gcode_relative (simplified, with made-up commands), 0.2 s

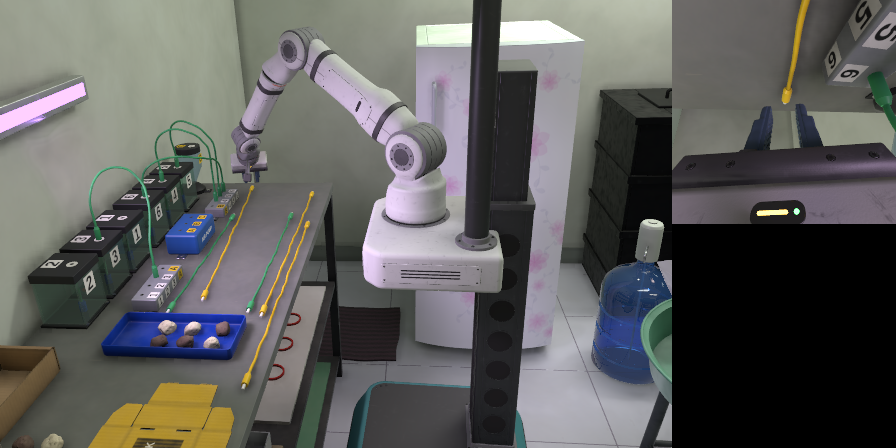R 611 -439 856, 19 -60 -78, 96 29 0, 26. Base. Camera 7 1367 1518, 17 -90 -41, -99 -16 -5

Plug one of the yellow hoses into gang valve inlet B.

G91 G1 X2.5 Y-3.2 Z-7.3 A-0.9 B-0.4 C0.9 S26.4
